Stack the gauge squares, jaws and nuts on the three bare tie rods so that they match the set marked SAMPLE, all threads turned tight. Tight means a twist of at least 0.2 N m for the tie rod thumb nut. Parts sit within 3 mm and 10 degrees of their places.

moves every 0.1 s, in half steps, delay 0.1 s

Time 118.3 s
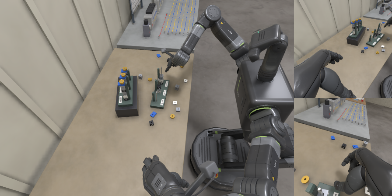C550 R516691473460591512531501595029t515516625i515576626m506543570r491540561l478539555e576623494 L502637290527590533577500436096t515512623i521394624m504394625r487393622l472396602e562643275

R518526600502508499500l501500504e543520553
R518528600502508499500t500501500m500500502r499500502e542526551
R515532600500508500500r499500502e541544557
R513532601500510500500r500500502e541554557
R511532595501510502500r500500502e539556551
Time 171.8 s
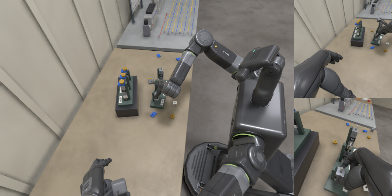C550 R496696418459591510523499597009t515530624i515564625m507545563r490543556l478541551e556631446 L463637287534590526560500420096t515512623i521394624m504394625r487393622l472396602e517643258

Rt502510497i502489497
Rt500504499i500496499
R503496500t500499500i500501500
R504494499t500499500
R514492500500498500500t500498500i500502500
R529490496499496498500t500498500i500502500
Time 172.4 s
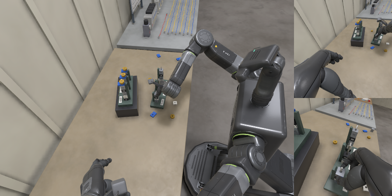C550 R496696418459591510523499597012t515528624i515566626m507545563r490543556l478541551e556631446 L463637287534590526560500420096t515512623i521394624m504394625r487393622l472396602e517643258

R551488493498492497500t500494500i500506500m500500502r500499501l500499501e518482512
R569490490499490496500t500491500i500510500m500499505r500497503l501498503e523478515
R575506491499488496500i500508500m500500506r500498506l501498505e520486518
R570522492498488494500m500500506r500499504e512496513
R566538492498488494500t500498500m500500506r500500503e509488499
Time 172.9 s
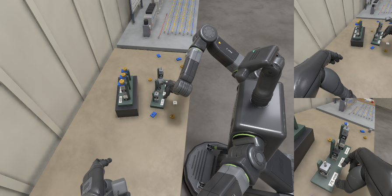C550 R510695415461592506515500599024t515520624i515575626m507544567r490540559l479539554e561626451 L463637287534590526560500420096t515512623i521394624m504394625r487393622l472396602e517643258

R561546493500488493500r500500502l500500502e505488497
R551540496500490493500e499500498
R536532499499492496500m500500501r500500502l500500502e494512502
R520518500r500500502l500500502e496506501
hold
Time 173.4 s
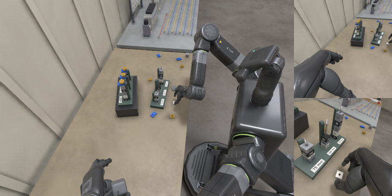C550 R524706413465594502505500600027t515518624i515576626m507544573r490540563l479539557e562626451 L463637287534590526560500420096t515512623i521394624m504394625r487393622l472396602e517643258

Rr500500502l500500502
hold
R502502503
R501518512
R500536520499500498500
R499540516
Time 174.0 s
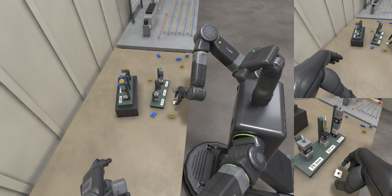C550 R524708414465594502504500600027t515518624i515576626m507544574r490540566l478539560e561627452 L463637287534590526560500420096t515512623i521394624m504394625r487393622l472396602e517643258

R501536509500500500500
R501526502
R503516500
R503506500
hold
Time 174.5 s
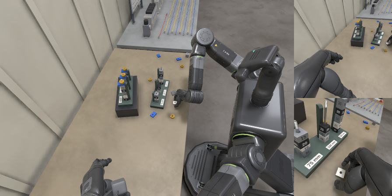C550 R524717416466594501504500600027t515518624i515576626m507544574r490540566l478539560e559632453 L463637287534590526560500420096t515512623i521394624m504394625r487393622l472396602e517643258

hold
Rt500502500i500496500
R503500500t500505500i500494500
hold
Ri500494500
Rt499504500i500494500
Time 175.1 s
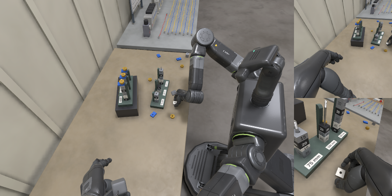C550 R524717417466594502504500600021t516522624i515572626m507544574r490540566l478539560e559632453 L463637287534590526560500420096t515512623i521394624m504394625r487393622l472396602e517643258

Rt499504500i500493500
Ri500493499
R503500500t500504500i500492499
Rt499504500i500493500
Rt499505500
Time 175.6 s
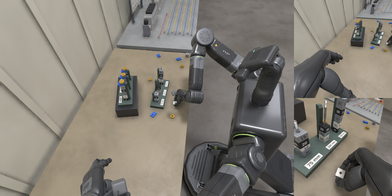C550 R524717416466594501504500600013t515525625i515563625m507544574r490540566l478539560e559632453 L463637287534590526560500420096t515512623i521394624m504394625r487393622l472396602e517643258

Rt500503499i500498499
R503498500t500507498i501494497m500500498r500500498l501501498
R503490500500502500500t500509498i501493497m500500497r500500497
R501478502t500507499i501494499l501500497
R493458507500506500500t501505499i501496499m500500497r500500497l500500497
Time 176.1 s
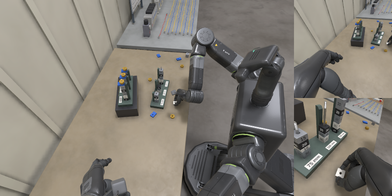C550 R524716416466594501505500600011t515527624i515562625m507544572r491540564l479540558e559632453 L463637287534590526560500420096t515512623i521394624m504394625r487393622l472396602e517643258

R486440515500508500500m500500497
R474424526500508500500r499501498
R462414537500508500500l500501499
R456412541500508500500e537464510
R453414544500508500500
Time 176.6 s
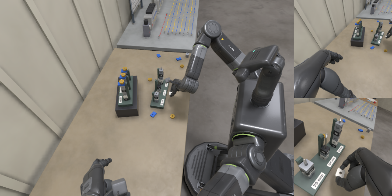C550 R517697423467594504512500599011t515527624i516562625m507544568r490541561l479540555e567625456 L463637287534590526560500420096t515512623i521394624m504394625r487393622l472396602e517643258

R449416546501508502500
R451422548501508502500
R452434547501508502500
R459454542501508502500t500506499i500494499m500500499
R473486527501508502500t501507498i501493498r500501499l500500499
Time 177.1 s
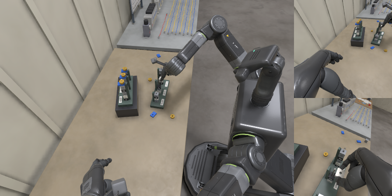C550 R503677435467594506520500598011t515527624i516562625m507544568r490541560l478540555e572619458 L463637287534590526560500420096t515512623i521394624m504394625r487393622l472396602e517643258

R488510511501506502500t501506499i501494499m500500498r500501498
R498514504i501495499
Rt500505499r501500500
Rm499500501r500500501
hold
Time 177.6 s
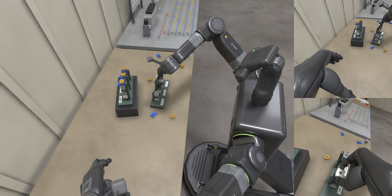C550 R500678438467594508523500597011t516527624i516562626m507544566r490542559l478541554e571621457 L463637287534590526560500420096t515512623i521394624m504394625r487393622l472396602e517643258

hold
R504504502
R507512503
R506518501
R504518502
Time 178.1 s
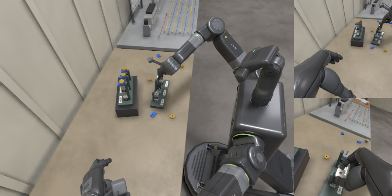C550 R501680438467594508523500597011t515527624i516562626m506544567r490542560l478541554e571621458 L463637287534590526560500420096t515512623i521394624m504394625r487393622l472396602e517643258

R503512500
hold
R503498500
hold
R504502502
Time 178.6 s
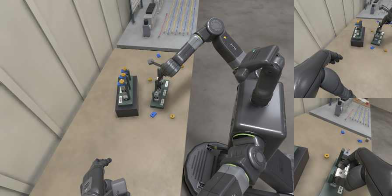C550 R500683438467594508523500597011t515527624i516562626m506544567r490542560l478541554e570622458 L463637287534590526560500420096t515512623i521394624m504394625r487393622l472396602e517643258

R504520502
R503542500
R503552500
R503550500
R503536500e489512498
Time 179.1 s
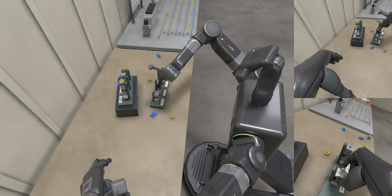C550 R500692438467594508523500597011t516527624i516562626m506544567r490542560l478541554e568626459 L463637287534590526560500420096t515512623i521394624m504394625r487393622l472396602e517643258

R503524500e492506496
hold
Rt501504499l501500501
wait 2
Rt500502500i500497499
Rt500501500i500501500l500500499
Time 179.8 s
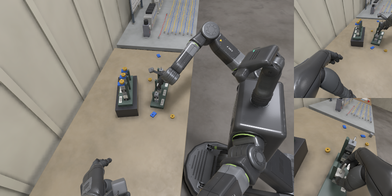C550 R500696438467594508523500597012t516526624i516562626m506544567r490542560l479541555e566628458 L463637287534590526560500420096t515512623i521394624m504394625r487393622l472396602e517643258

Rt500499500
R503496500t500499500i500502500
Rt500498500i500502500
R504494502t500497500i500503500
R514492500t500492500i500510500m500500502r500500502l500500502
R528490502500502500500t499492500i499511500m500499504r500498503l500500503
R547488518500504500500t499495500m500499505r500498504
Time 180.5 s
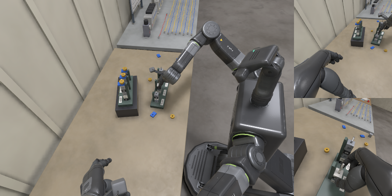C550 R502695438467594508523500597021t516521625i516570626m506544569r490542561l478540555e567627459 L463637287534590526560500420096t515512623i521394624m504394625r487393622l472396602e517643258

R561490537m500500504
R566494558499504498500m500500503r500500502l500500502
R562500573499506498500r500500502
R558504581
R554508582500504500500r500500501l501499501e573512551
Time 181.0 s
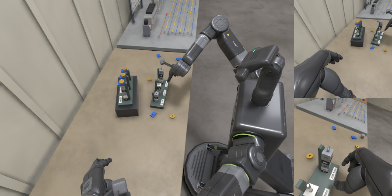C550 R518694452468594509527500596027t515517624i515576626m506543574r490540565l478540558e580626470 L463637287534590526560500420096t515512623i521394624m504394625r487393622l472396602e517643258

R552508583500504500500e574516545
R551508584500504500500e577520543
R552510586500504500500
R550512587500506500500
R547512587
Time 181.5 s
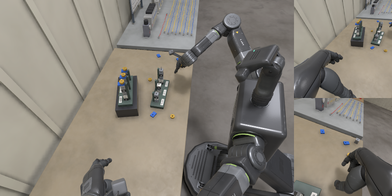C550 R532697475468594509530501595027t515517624i515576626m506543574r490540566l479539559e602632483 L463637287534590526560500420096t515512623i521394624m504394625r487393622l472396602e517643258

R546512585502504499500e577554531
R546512585502504499500e573562526
R544512586502506499500e570568522
R546512588
R544514586500504500500
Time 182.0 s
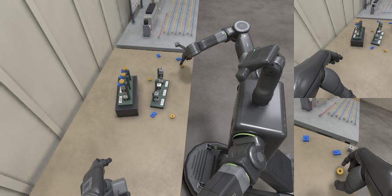C550 R544701498469595511534500594027t515517624i515576626m506543574r490540566l479539559e623647491 L463637287534590526560500420096t515512623i521394624m504394625r487393622l472396602e517643258

R544514586500504500500
R544514586500506500500
R543512585e546542499
R540512580503504500500e536538496
R532510566503504500500
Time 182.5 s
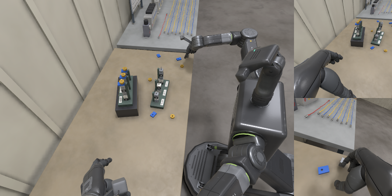C550 R556705522470595511537501593027t515517624i515576626m506543574r490540566l479539559e639660491 L463637287534590526560500420096t515512623i521394624m504394625r487393622l472396602e517643258

R523504545501504502500
R511500522
R505500507
hold
hold
hold
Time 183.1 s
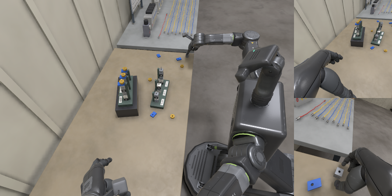C550 R560707530470594513539500592027t515517624i515576626m506543574r490540566l479539559e643664490 L463637287534590525560500420096t515512623i521394624m504394625r487393622l472396602e517643258

hold
R500498497
R499498496
hold
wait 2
R504514509t500505500i500494500
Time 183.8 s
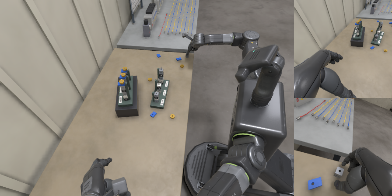C550 R559707530470594513539500592027t515517624i515576626m506543574r490540566l479539559e643664490 L463637287534590526560500420096t515512623i521394624m504394625r487393622l472396602e517643258

R507530520
R506536515499502498500t500505500i500493500
R505532507t500505500i500493500
R501516502t500504500i500493500
R502504499t500504500i500493500
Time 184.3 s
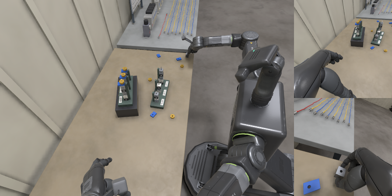C550 R560715533471595512540500592017t515524625i515567626m506543574r490540566l479539559e643664490 L463637287534590525560500420096t515512623i521394624m504394625r487393622l472396602e517643258

Rt500505500i500493500
R502498499t500505500i500497500
Rt500501500i500496499
Rt500506498i501491497m500500499
Rt501511497i502486496m500500497r500500497l500500498
R502496499t501516495i503484494
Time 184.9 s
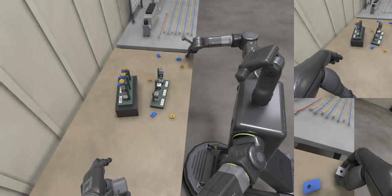C550 R560715533471595512540500592011t515526625i515562626m506543574r490540566l479539559e642664490 L463637287534590526560500420096t515512623i521394624m504394625r487393622l472396602e517643258

R502482499m500500497r500500497l501500497
R498464494501498502500t501516496m500500497r500500497
R488446479501496502500i502485495m500500497r500500497l501501498
R478432462500496500500m500500497r500500497l500500498
R465428441500496500500
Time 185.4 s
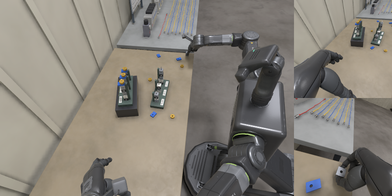C550 R559708531470595512539500592010t514527624i516560625m506544569r490540561l479540556e642664490 L463637287534590525560500420096t515512623i521394624m504394625r487393622l472396602e517643258

R456438428t502516496m500500497r500501497l500500498
R451444422500496500500e451452503
R449448418e442450502
R451452417500496500500m500500497r500501498l500501498e437452498
R449458416
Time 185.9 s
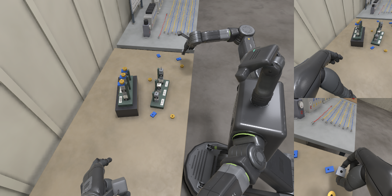C550 R547692512469594512536500593010t515527624i515561626m506544566r490540558l479540553e631654492 L463637287534591525560500420096t515512623i521394624m504394625r487393622l472396602e517643258

R451458417500496500500
R451460417499496498500t503515496m500501499r499501499l500501499
R449462416497496500500
R448464414498496501500e429442470
R448464414500494500500t502516496r500502500e435430461
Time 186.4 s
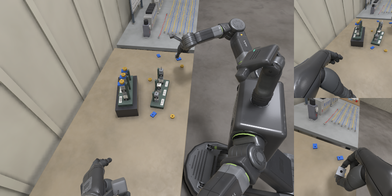C550 R532682489470595510533500595011t515527624i515561626m506545563r490542556l478542551e611641489 L463637287534590525560500420096t515512623i521394624m504394625r487393622l472396602e517643258

R449464416e434426449
R448466414498496501500e433436444
R450470413498496501500e436440438
R448472414498496501500e435450436
R448474414500496500500e433462434
